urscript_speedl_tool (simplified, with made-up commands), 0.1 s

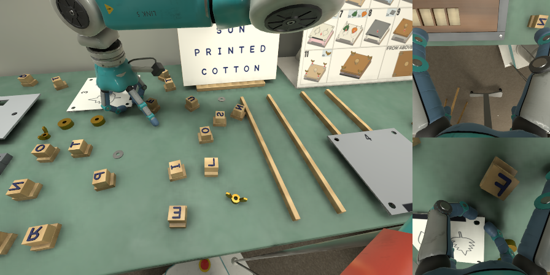R -196 275 333, -7 99 7, -63 1 -78, 19, tips 0 -17 111, 102 0 103, 0 15 110, -86 0 117. L -406 145 -60, 0 100 0, 61 0 79, 126, tips 0 89 112, 89 0 112, 0 -89 112, -89 0 112. Base. Head -30 50. Camera 1075, 0 77 64, 100 0 0

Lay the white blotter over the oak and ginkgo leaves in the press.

right: speedl(in_tool([0.001, 0.000, -0.082, 0.02, -0.17, 0.00]), a=5)
right: rq_move(247)
right: set_thumb([0.000, 0.000, 0.000])
right: set_index([0.000, 0.000, 0.000])
right: set_middle([0.000, 0.000, 0.000])
right: set_ring([0.000, 0.000, 0.000])
left: speedl(in_tool([0.000, 0.000, 0.000, 0.00, 0.00, 0.00]), a=5)
left: rq_move(0)
left: set_thumb([0.000, 0.000, 0.000])
left: set_index([0.000, 0.000, 0.000])
left: set_middle([0.000, 0.000, 0.000])
left: set_ring([0.000, 0.000, 0.000])
set_base([0.000, 0.000, 0.00])
set_head([0.00, 0.00])
